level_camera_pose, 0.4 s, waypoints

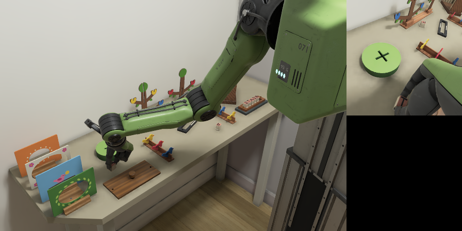R -195 766 887, -33 94 -9, 49 25 84, 8, tips 15 30 124, 16 61 125, 6 45 62, -10 43 56. Base. Camera 818, 1 54 84, 100 -2 0
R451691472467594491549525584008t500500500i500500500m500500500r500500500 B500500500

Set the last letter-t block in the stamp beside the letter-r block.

R451668472467594491549525583000t502514496i502486495
